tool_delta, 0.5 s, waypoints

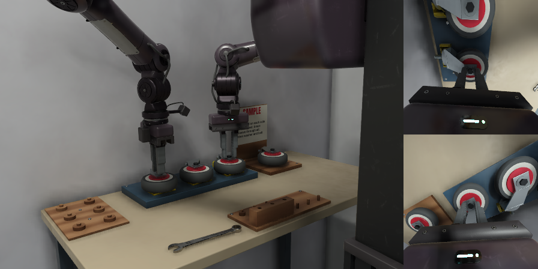R 75 283 1097, 1 100 0, -97 1 -23, 20. L -122 281 956, 0 100 0, 51 0 -86, 19. Base. Camera 1202, -1 20 98, 100 3 0

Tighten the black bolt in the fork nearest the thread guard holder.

R500500500500500498500 L500499501500499367500 B500500500
